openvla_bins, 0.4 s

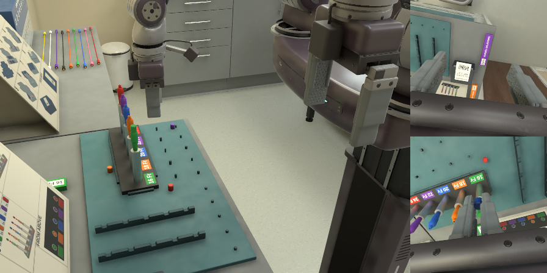R -114 -60 880, -1 85 53, 16 52 -84, 13. L 163 -28 491, -1 85 53, 30 51 -81, 94. Base. Camera 644, 1 -84 -54

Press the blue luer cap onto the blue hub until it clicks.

84 96 176 128 127 126 0 128 128 128 128 128 128 255 128 128 128
